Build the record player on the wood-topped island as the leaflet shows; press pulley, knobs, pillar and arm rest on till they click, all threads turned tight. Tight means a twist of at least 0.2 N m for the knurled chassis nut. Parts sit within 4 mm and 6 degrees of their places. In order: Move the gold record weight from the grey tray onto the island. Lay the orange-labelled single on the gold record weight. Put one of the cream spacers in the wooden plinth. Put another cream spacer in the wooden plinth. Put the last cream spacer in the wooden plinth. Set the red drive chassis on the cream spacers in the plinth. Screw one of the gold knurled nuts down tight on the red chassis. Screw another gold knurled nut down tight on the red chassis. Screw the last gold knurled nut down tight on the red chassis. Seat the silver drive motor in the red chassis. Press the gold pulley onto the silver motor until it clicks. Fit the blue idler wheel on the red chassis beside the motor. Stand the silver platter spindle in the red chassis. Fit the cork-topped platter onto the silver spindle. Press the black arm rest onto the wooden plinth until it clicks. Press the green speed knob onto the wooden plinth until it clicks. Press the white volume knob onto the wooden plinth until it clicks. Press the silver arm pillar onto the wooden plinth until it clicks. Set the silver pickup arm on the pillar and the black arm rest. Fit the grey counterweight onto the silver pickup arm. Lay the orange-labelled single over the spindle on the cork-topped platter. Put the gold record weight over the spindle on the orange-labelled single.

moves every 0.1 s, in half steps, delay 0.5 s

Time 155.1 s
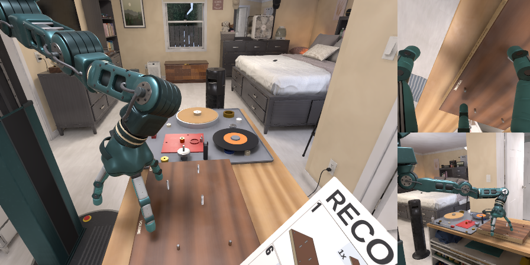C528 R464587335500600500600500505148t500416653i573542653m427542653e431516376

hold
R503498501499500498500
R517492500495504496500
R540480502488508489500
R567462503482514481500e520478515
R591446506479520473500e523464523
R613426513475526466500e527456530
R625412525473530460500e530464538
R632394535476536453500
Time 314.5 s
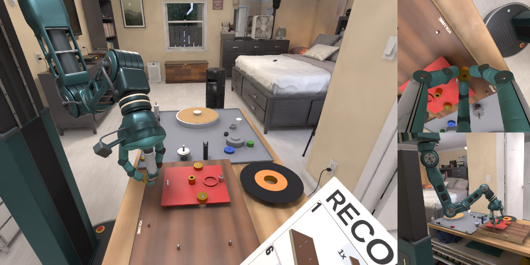C528 R470578344500600500452500588019t500483652i517510652m485509652e414550395

Ri486490492m513494493 B459500500
Ri486490492m513494494 B472500500
Ri486490492m513495494 B489500503
Ri486490492m513495494 B499500512
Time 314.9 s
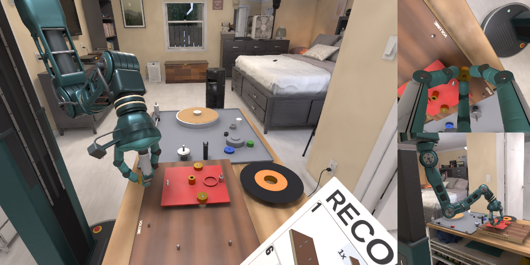C528 R465579343499600500452500588019t500483652i516510652m485509652e410550395

Ri486490492m513495494 B502500528
R507502503i486490492m513495494 B501500545
R492496503i486490492m513495494 B500500559
Ri486490492m513495494 B500500568
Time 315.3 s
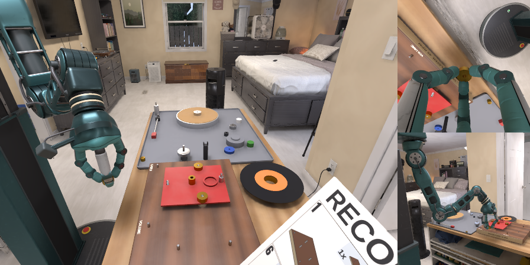C528 R447577342501600500452501588019t500482652i517510652m485509652e394550394

Ri486490492m513495494 B500500573
R504502502i486490492m513495494 B500500574
Ri485490492m513495494 B500500571
Rt501509496i485490492m513495494 B500500563
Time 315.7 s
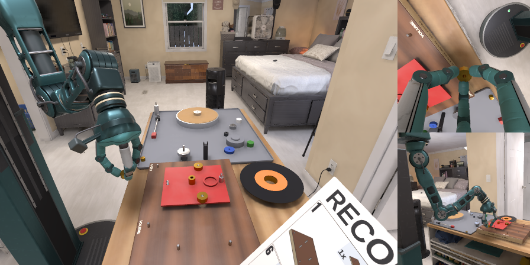C528 R455579349500600500446500584019t500482652i516510652m485509652e395550396

R497498499t501509496i485490492m513495494 B500500551
Rt501509496i485490492m513495494 B500500536
R498498497i485490492m513495494 B500500519
Rt501509496i485490492m513495494 B505500505
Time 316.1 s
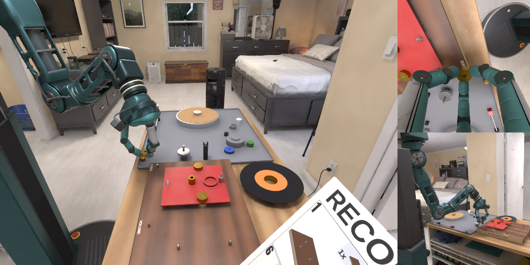C528 R464578373500600500429500570019t500482652i516510652m485509652e396550405

R502500496t501509496i485490492m513495494 B519500499
Rt501509496i485490492m513496494 B535500499
Rt501509496i485490492m513496494 B545500499
Rt501509496i485490492m513496494 B543500499
